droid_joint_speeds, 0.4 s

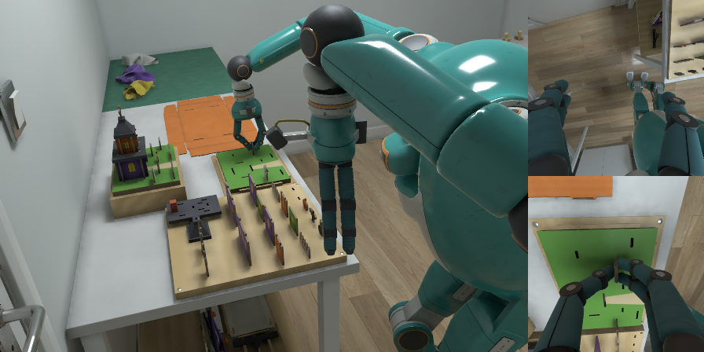R joints 96 89 -90 90 -77 73 3, 485 -442 34, -6 2 -100, -96 -28 5, 0, tips 0 -9 145, 12 9 147, -12 7 147. L joints 92 101 -34 127 -57 107 -32, 329 308 272, 0 0 -100, 0 -100 0, 126, tips 0 75 145, 12 -74 147, -12 -74 147. Torso joints 426. Base. Camera 392 857 631, 4 -88 -48, -100 -1 -7

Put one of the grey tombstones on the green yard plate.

[-0.03, -0.02, -0.01, -0.01, -0.01, -0.04, 0.00, 1.00, 0.000, 0.000, 0.000, 0.000, 0.000, 0.000, 0.000, 0.000, 0.000, 0.00, 0.00, 0.00, 0.00, 0.00, 0.00, 0.00, 0.00, 0.000, 0.000, 0.000, 0.000, 0.000, 0.000, 0.000, 0.000, 0.000, 0.000, 0.000, 0.000, 0.000]
